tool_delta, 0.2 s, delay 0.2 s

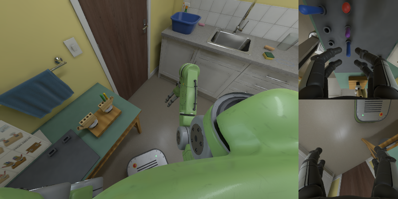R 195 587 378, 0 100 0, -93 0 -36, 126, tips 18 -74 147, 18 74 147, -18 74 147, -18 -74 147. L -618 675 -143, 16 97 20, -79 0 62, 32, tips 19 24 147, 18 -24 147, -18 -24 147, -18 24 147. Base. Camera 805, 0 84 55, 100 0 0

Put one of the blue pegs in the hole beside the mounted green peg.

R500500500i500500500m500500500r500500500 L502501512500500500501t500500500i500500500m500500500r500500500 B500500500
